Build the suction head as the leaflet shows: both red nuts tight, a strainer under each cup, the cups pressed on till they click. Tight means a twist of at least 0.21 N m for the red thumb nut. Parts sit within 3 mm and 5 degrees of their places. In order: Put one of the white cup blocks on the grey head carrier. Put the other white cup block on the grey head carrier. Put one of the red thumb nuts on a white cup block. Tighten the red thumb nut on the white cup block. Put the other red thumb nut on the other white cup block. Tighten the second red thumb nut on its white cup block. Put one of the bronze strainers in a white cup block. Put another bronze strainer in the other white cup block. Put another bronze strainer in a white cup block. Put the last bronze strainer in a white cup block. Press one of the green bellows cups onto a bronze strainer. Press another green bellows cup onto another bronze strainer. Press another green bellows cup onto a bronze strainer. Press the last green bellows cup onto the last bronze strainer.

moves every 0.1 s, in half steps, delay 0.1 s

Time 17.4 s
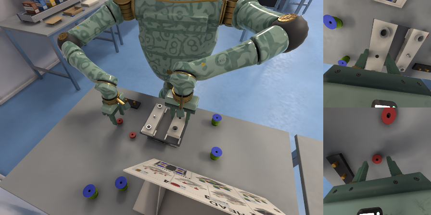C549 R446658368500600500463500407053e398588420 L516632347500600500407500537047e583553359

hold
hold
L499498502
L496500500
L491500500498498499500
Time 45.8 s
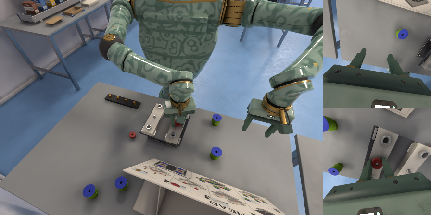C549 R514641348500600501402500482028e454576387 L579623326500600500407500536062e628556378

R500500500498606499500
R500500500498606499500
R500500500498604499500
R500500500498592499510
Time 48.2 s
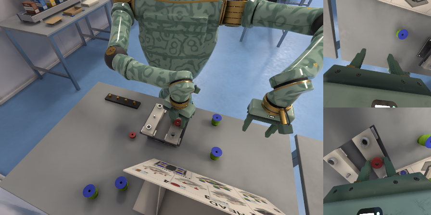C549 R514641348500600500580500440037e455588390 L579623326500600500407500536062e628556379

R499500502499394502500
R500500500500394500500
R500500500500394500500
R500500500499394502500
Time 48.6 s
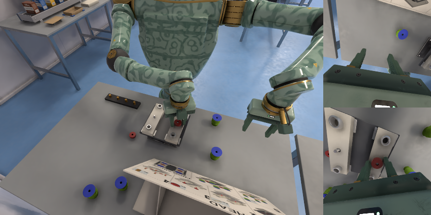C549 R514641348500600500596500528037e456592391 L579623326500600500407500536062e628556378

R500498500499394502500
R499500502500394500500
R499500502500394500500
R499500502500402500500
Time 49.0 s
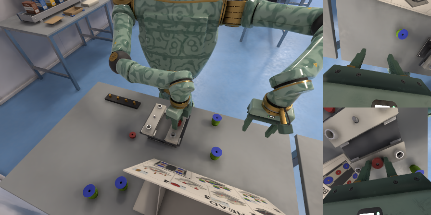C549 R514641348500600500554500584037e457595392 L579623326500600500407500536062e628556378

R502498501500438500500
R502498501
hold
hold
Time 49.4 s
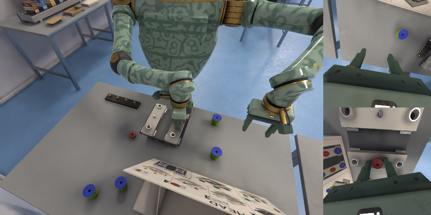C549 R514641348500600500510500600037e458596392 L579623326500600500407500536062e628556378

R499500502500544500462
R500500500500590500500
R498498499500604500500
R498498499498606499500
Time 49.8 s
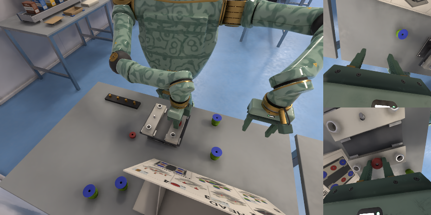C549 R514641348500600500550499586028e457595392 L579623327500600500407500536062e628556378

R500498500500606500500
R500498500500606500500
R500498500500606500500
R498498499500604500500
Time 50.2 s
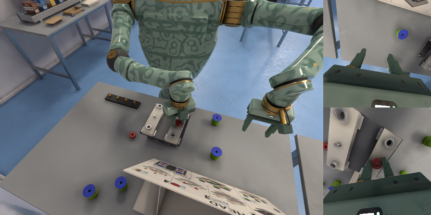C549 R514641348500600500594500533028e456592391 L579623326500600500407500536062e628556378

R498498499498606499500
R500498500498604499500
R500498500498604499500e499490497
R500498500499606497500
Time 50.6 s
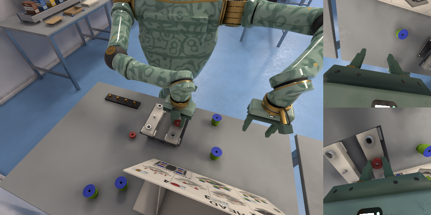C549 R514642348499600500584500446028e455588390 L579623326500600500407500536062e628556379

R500498500499606497500
R500498500499604497500
R500498500499606497500
R500498500498606499500
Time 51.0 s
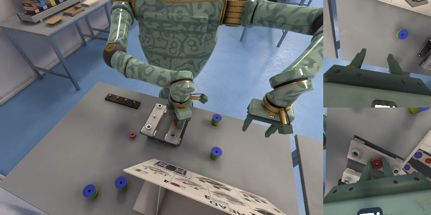C549 R514642348500600500529500404028e455585389 L579623326500600500407500536062e628556378

R500498500498604499500
R500500500498606499500
R500500500498604499500
R500500500498604499500
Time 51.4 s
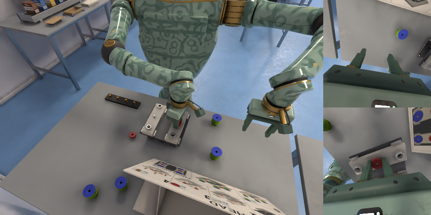C549 R514642348500600500451500413028e454581388 L579623326500600500407500536062e628556378

R500500500498604499500
R500500500500602500500
R500500500500586500500
R500500500500564500500
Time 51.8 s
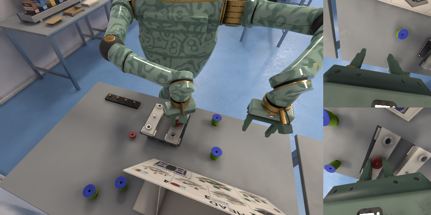C549 R514642348500600500402500481028e454577387 L579623326500600500407500536062e628556378

R500500500498544499500
R500500500500486500500
hold
hold
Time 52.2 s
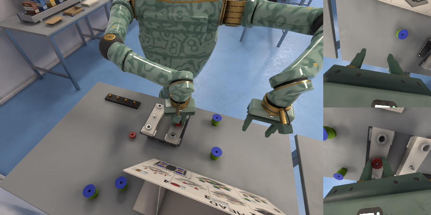C549 R514642348500600501400500494027e454576387 L579623326500600500407500536062e628556378

hold
hold
R500500500500498500514
hold
hold
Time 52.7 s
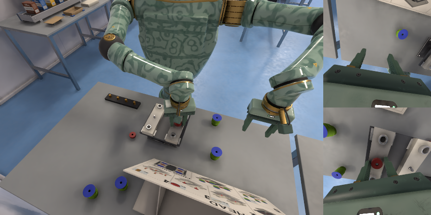C549 R514642348500600501400500493038e454576387 L579623326500600500407500536062e628556378

hold
R499494502
R501474503
R495458502
R481452501500496500500
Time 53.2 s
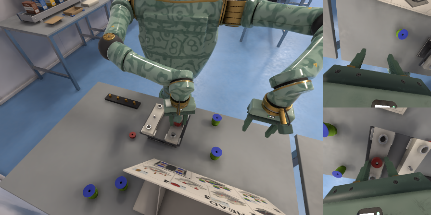C549 R514639348500600501400500492041e454574387 L579623326500600500407500536062e628556378

R463458500500486500504
R437472501500458500500
R417486501499432502505
R414494502501422503500
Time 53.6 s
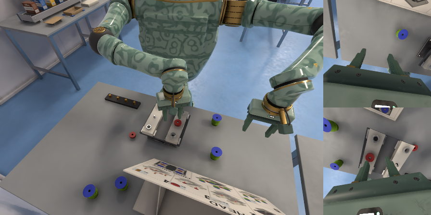C549 R505631348500600500403500476045e445570388 L579623326500600500407500536062e628556378

R412500501501416503503
R414508502502414501500
R417514501502414501500
R419522500499414502500
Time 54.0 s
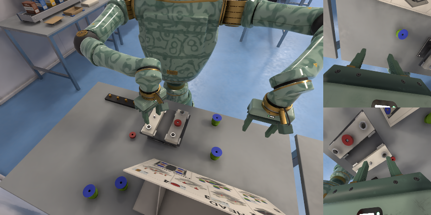C549 R486631348500600500435500424051e429575393 L579623326500600500407500536062e628556379

R424532501499414502500
R431546500501416503500
R442558502501420503500
R456570500500432500500
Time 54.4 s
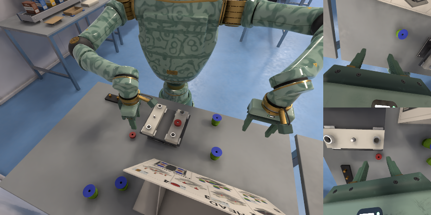C549 R471636348500600499488499401051e419584400 L579623326500600500407500536062e628556379

R470576499500450500500
R486564501499474502500e507548516
R497546501
R504526500
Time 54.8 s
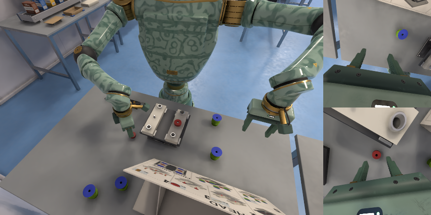C549 R462653348500600500533500406051e418596405 L579623326500600500407500536062e628556378

R506512501
R504504500
R503502502
hold
